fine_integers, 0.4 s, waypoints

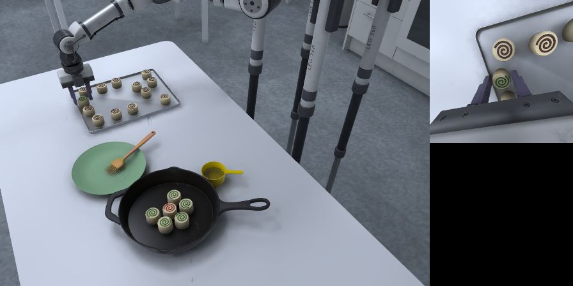R 785 -295 781, 0 1 -100, -100 2 0, 44. Base. Camera 921 905 1590, -37 -63 -68, -87 50 0
78488,-29486,78142,-21874,22423,118,4386,0,0,0

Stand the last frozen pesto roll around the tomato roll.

78488,-29486,78142,-21869,22420,104,3586,0,-32,-1
